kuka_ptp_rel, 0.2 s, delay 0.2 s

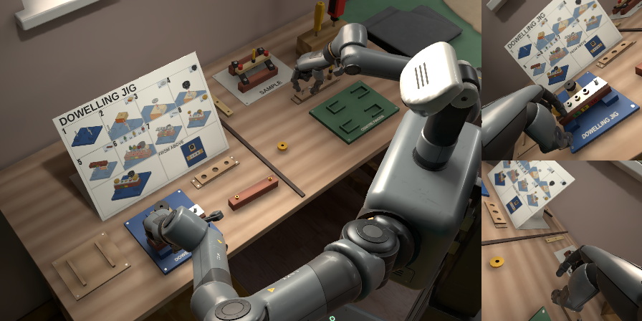R joints -27 63 21 135 55 -67 23, 441 -401 124, 0 0 -100, 100 6 0, 14, tips 17 25 123, 25 67 125, 6 44 75, -13 40 67. L joints 88 89 -113 129 41 -30 64, 530 212 88, 1 0 -100, -92 39 -1, 18, tips 16 -20 123, 25 -65 124, 6 -44 75, -13 -40 66. Torso joints 656. Base. Camera 55 770 1226, 29 -58 -76, -89 -46 1

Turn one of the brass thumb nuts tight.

R: PTP_REL {A1 -0.32, A2 -0.17, A3 0.33, A4 0.38, A5 -0.07, A6 -0.10, A7 0.02}
R: GRIP(13.6)
L: PTP_REL {A1 0.81, A2 -3.45, A3 0.60, A4 -4.34, A5 4.13, A6 0.79, A7 -2.28}
L: GRIP(20.5)
L: SET_index({index_x 0.9, index_y -2.5, index_z -0.3})
SET_base({forward 0.1, left 0.0, turn_left 0.06})
